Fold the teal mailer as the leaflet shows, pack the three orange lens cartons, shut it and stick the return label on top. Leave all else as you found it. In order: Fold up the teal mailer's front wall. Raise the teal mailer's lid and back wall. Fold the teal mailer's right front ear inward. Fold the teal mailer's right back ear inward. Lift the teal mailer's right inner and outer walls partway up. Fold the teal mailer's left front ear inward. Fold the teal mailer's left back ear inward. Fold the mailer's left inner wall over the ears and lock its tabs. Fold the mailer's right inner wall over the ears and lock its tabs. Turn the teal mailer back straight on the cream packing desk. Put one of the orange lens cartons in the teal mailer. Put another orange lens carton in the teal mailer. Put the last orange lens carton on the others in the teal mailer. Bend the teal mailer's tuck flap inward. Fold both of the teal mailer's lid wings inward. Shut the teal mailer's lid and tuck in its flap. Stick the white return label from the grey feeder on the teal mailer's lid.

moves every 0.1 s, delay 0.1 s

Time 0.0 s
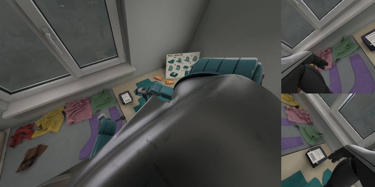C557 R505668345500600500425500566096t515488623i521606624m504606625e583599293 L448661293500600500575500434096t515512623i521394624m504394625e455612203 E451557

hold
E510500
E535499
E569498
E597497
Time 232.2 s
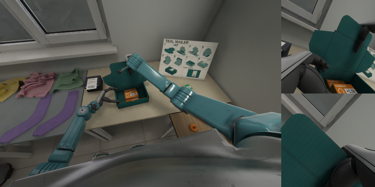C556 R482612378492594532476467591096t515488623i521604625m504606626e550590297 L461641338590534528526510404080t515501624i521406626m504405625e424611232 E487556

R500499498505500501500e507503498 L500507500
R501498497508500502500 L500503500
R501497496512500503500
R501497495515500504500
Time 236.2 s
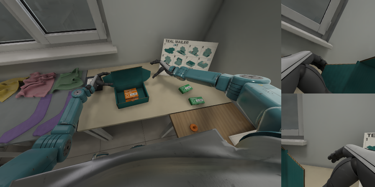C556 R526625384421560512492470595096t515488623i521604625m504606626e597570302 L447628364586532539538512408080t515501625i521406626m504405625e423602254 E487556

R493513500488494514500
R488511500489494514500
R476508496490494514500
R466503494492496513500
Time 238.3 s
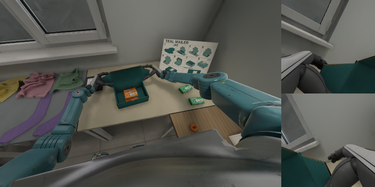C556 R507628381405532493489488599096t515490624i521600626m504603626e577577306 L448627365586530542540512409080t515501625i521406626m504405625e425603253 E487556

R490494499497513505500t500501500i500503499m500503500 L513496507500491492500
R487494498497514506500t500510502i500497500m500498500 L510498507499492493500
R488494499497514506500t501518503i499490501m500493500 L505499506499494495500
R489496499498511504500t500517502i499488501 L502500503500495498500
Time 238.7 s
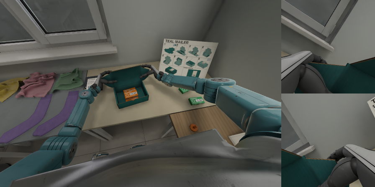C556 R503625381404524510508492599082t515500626i521595626m504599626e582584300 L453625368583522552551507415080t515501625i521406626m504405625e429604252 E487556

R490498500499507503500t500493498i500503499m500499500 L500500500500495499500
R490500501t500485498m499500500 L501500498499492500500
R491501502t500493499i500502499m500498500 L501500497500490500500
R494501501t500502500i500497500m500497500 L501498497501490500500e511508489
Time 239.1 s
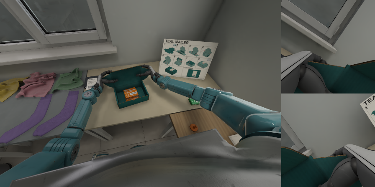C556 R499624382404521518517494598081t515498626i521593626m504594626e579588297 L453625368578522559560505420080t515501624i521406626m504405625e429606249 E487556

Rt500497499i500501500m500501500 L501499497500492500500
Rt500498499m500502500 L501500498500495500500
Rt500499499 L500500500500497500500
hold
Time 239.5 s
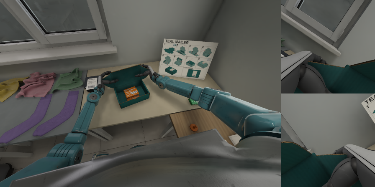C556 R498624382404521517517494598081t515498625i521593626m504594626e579588298 L453625367572521566567506426081t515501624i521406626m504405625e434608246 E487556

Rt500503500i500497500m500498499 Lt500499500
Rt500499500i500501500m500500499
Rt500503500i500499500m500499500 Le496499501
Rt500499499i500502499m500501500 Lt500498500e487497502
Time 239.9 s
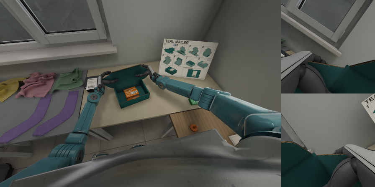C556 R498624382404521517516494598078t515500625i521592626m504593625e579588297 L453624367571521567567506426081t515502624i521406626m504405625e435608246 E487556

R499500500500501500500 Le484496502
Rm500501500 Le487496502
L500500501500500500500
Le495499502
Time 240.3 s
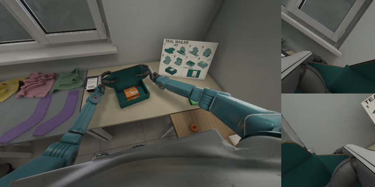C556 R498625382404521518517494598080t515499624i521594625m504594625e579589297 L453625367571521567567506426081t515501624i521406626m504405625e429607247 E487556

hold
Le498499501
hold
hold
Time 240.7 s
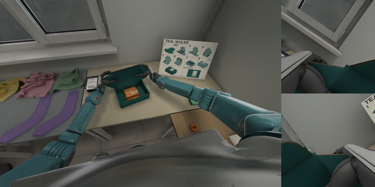C556 R498624382404521518517494598080t515499624i521594625m504594625e579589297 L453625367572521566567506426080t515501624i521406626m504405625e426606247 E487556

Le499500501
hold
hold
Le499500500
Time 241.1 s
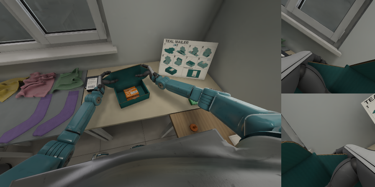C556 R498624382404521518517494598080t515499624i521594625m504594625e579589297 L453625367572521566567506426080t515501624i521406626m504405625e425606248 E487556

hold
hold
Le498499501
Lt501498501
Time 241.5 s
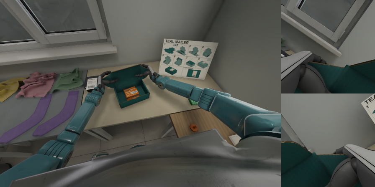C556 R498624382404521518517494598080t515499624i521594625m504594625e579589297 L453624367572521566567506426080t515501624i521406626m504405625e425605248 E487556

hold
Le497499501
Re501494505
hold
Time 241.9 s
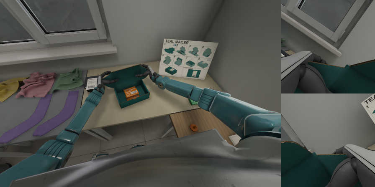C556 R498624382404521518517494598080t515499624i521594625m504594625e579588298 L453625367572521566567506426080t515500625i521406626m504405625e423605248 E487556

R500500501500500500500e501490508
Re500490508 L501500500t500499500
R500500500500503500500 L501499499500497500500
R500500498500506500500 L501499498500493500500e511506493
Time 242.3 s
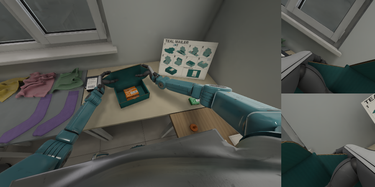C556 R498624382404521518517494598080t515499624i521594625m504594625e579586299 L453625367572521567567506426080t515500625i521406626m504405625e424605247 E487556

R500499496500509500500e502520482 L502499496499489500500
R500498496500511500500e500520481 L503498496499486500500t500499500
R500497495500513500500e499516483 L503498496500484500500
R499498494500515500500 L504498495500482500500
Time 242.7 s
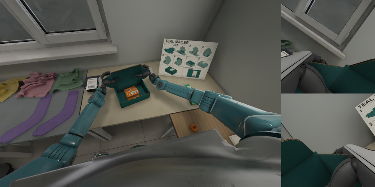C556 R498624381407521531530495595080t515499624i521594625m504594625e580593292 L453624366560521577578505437080t515501625i521406626m504405625e434609243 E487556

R498499493499516499500 L506499494499482500500e550506491
R497500494499513499500 L506499495498485500500t501498500e537502495
R496500495499509499500 L504499498499489500500e524500499
L502499499e513499500
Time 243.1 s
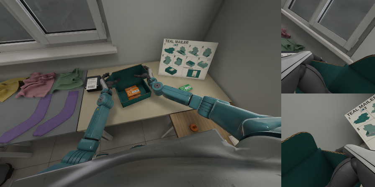C556 R498624379415522548548496588080t515499624i521594625m504594625e579595290 L454623365543522588589504455081t515501624i521406626m504405625e449611241 E487556

L502500499500497500500t501498500e506499500
hold
hold
L500500501t501497500
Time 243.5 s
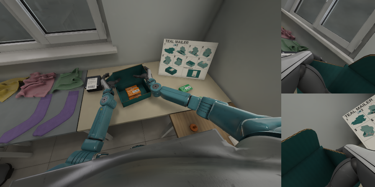C556 R498624379416522549550496587080t515499624i521594625m504594625e578596290 L454623365540522589591504458081t515501624i521406626m504405625e450611240 E487556

Le493500502
Le481500504
Le473499506
L500499500e471497508
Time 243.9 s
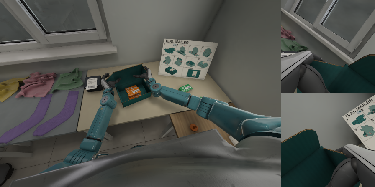C556 R497624379416522549550496587080t515499624i521594625m504594625e578595290 L454623365540522589591504458080t515501624i521406626m504405625e443610242 E487556

Lt501498501e472495509
Le473493511
R499500500 L500500501e476492512
R496500502500500500500 L500501503500497501500e491494511
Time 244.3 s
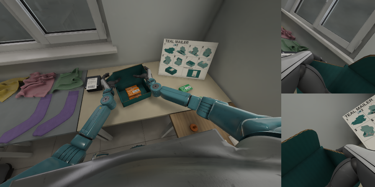C556 R498623379416522549550496587080t515499624i521594625m504594625e578595290 L455623365540522589591504459080t515501624i521406626m504405625e434609245 E487556

R493499505 L501501505500493501500e508497510
R490499506499499500500 L506500504499488500500e519497511
R489499506499499499500 L512498502499486500500
R489499505 L516497503499487500500
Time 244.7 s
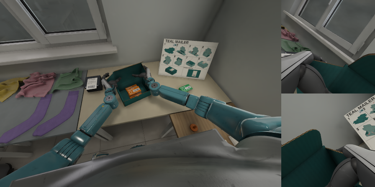C556 R495623380415522549549496587080t515499624i521594625m504594625e576595291 L455624366532522592594504467080t515501624i521406626m504405625e434607249 E487556

R488499502i500499501 L519498504499490500500t502498500e526493515
R487500498i501496501 L519498506499494500500t501500500e519492515
R490501497i501496501 L515499506t499502500
R494501497i501496501 L509499504
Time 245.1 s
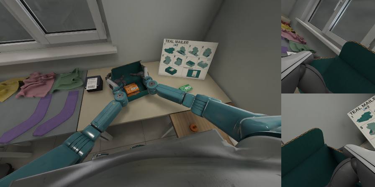C556 R490623382415523548549496587081t515499624i521595625m504594625e571595293 L461623368519523596598503480079t516499625i521406626m504405625e445604255 E487556

R499500499 L502499501
R507500504500498500500 L492501498500502500500
R516501508500496500500 L483501493500504500500
R527499507498494500500i500499500 L478499485498505499500
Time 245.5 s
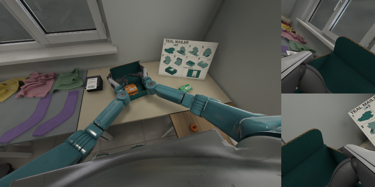C556 R490623382415523547548496588080t515499624i521593626m504594625e572595293 L461623368519523595598503479081t515501625i521405625m504405625e444604255 E487556

R533496502496494499500i500501499 L477497477496506498500
R538493498494494498500i500502499 L478495470495506497500
R539494495494494497500 L479494467494505497500e464506468
R540495494495497498500 L479495466496503498500
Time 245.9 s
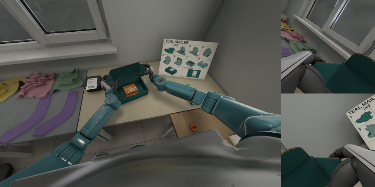C556 R505621383411528537539501592080t515499624i522594625m504594625e589587294 L452621357529527592596498471081t515501625i521406626m504405625e428609240 E487556

R540497494497500499500 L479497466498500499500
R534498495499501500500 L482498471
R526499496500501500500 L486499478500498500500
R514500498500501500500 L492500489
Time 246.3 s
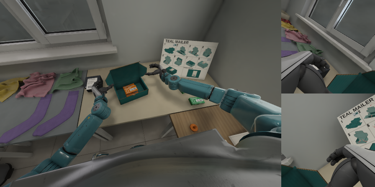C556 R520620380412530536539504592080t515499624i522594625m504594625e600583290 L444620344530530591595496470081t515501625i521406626m504405625e420610229 E487556

hold
L499500500
hold
L500500500
hold
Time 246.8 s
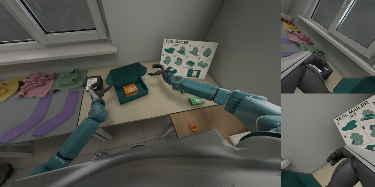C556 R523620380412530537539504592080t515499624i522594625m504594625e601583290 L442620342529530591596496471080t515501625i521406626m504405625e419610228 E487556

hold
L501500500
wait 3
R501500500 L501500500 B501500501
R504500498500501500500 L503500500500501500500 B502500503
